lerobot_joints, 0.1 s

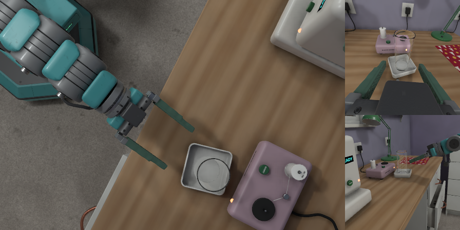R joints -2 1 0 20 0 10 0, 702 29 871, 91 4 -41, 4 -100 0, 80. Torso joints 106. Camera 698 30 1608, -5 6 -100, 77 63 0
{"j1.pos": -2.4, "j2.pos": 1.4, "j3.pos": 0.0, "j4.pos": 19.8, "j5.pos": 0.3, "j6.pos": 10.4, "j7.pos": -0.2, "grip.pos": 100, "t1.pos": 106.2}

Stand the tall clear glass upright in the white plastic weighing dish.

{"j1.pos": -2.4, "j2.pos": 1.2, "j3.pos": 0.0, "j4.pos": 19.8, "j5.pos": 0.3, "j6.pos": 10.6, "j7.pos": -0.2, "grip.pos": 100, "t1.pos": 106.2}
